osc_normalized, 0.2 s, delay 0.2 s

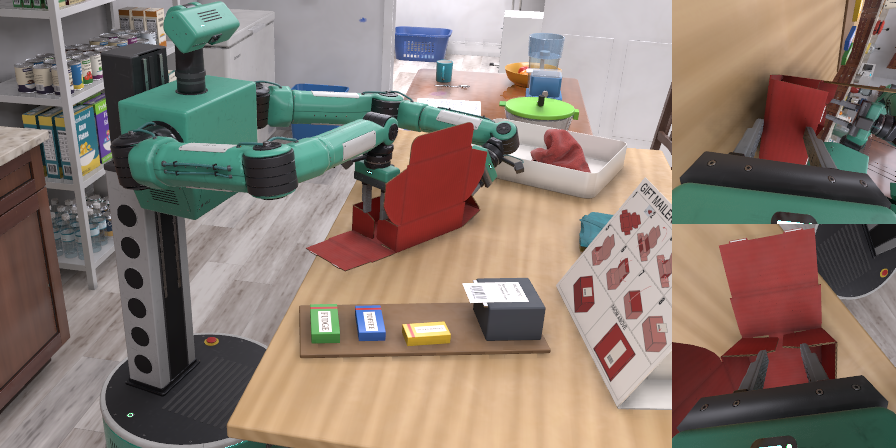R 546 38 81, 0 -1 -100, -92 39 -1, 48. L 684 294 62, -35 -76 -54, -22 -49 84, 59. Base. Camera 1168 -1549 838, -38 82 -42, 91 42 1

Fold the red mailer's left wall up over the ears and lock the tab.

[0.000, 0.000, 0.000, 0.000, 0.000, 0.000, 0.08, -0.036, -0.074, 0.042, 0.120, -0.079, 0.002, 0.06, 0.000, 0.000, 0.000]
